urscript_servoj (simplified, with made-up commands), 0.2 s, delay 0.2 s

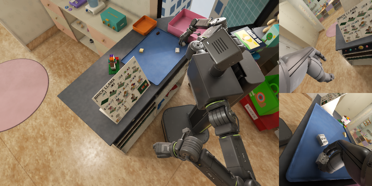R joints 93 144 -128 73 142 -62 -113, -35 -608 27, 0 0 -100, 96 27 0, 26, tips 13 18 105, 21 56 106, 5 56 105, -8 34 51, -17 33 46. L joints 134 90 -102 134 94 -81 31, 380 299 361, 0 0 -100, -97 26 0, 30, tips 13 -10 104, 12 -69 105, 5 -37 63, -8 -34 55, -17 -32 50. Torso joints 719. Base. Camera 454 389 1157, -2 -45 -89, -99 15 -6
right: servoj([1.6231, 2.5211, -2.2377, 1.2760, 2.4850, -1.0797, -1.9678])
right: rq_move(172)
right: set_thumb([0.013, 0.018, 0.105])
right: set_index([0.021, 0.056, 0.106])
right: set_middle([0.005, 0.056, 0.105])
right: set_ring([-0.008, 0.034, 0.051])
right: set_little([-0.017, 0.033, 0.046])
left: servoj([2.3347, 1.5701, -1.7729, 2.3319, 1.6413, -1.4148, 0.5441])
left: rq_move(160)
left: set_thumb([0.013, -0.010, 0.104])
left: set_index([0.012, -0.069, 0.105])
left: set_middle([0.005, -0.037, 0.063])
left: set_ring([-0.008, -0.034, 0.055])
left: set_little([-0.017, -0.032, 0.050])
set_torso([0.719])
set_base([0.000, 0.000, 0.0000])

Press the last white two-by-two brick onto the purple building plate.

right: servoj([1.3789, 2.5357, -2.0375, 1.5709, 2.5387, -0.9725, -1.7499])
right: rq_move(219)
right: set_thumb([0.015, 0.039, 0.098])
right: set_index([0.019, 0.045, 0.102])
right: set_middle([0.005, 0.045, 0.101])
right: set_ring([-0.008, 0.034, 0.049])
right: set_little([-0.017, 0.034, 0.044])
left: servoj([2.3349, 1.5674, -1.7724, 2.3303, 1.6423, -1.4152, 0.5451])
left: rq_move(159)
left: set_thumb([0.012, -0.010, 0.105])
left: set_ring([-0.008, -0.034, 0.054])
set_base([0.000, 0.000, 0.0003])
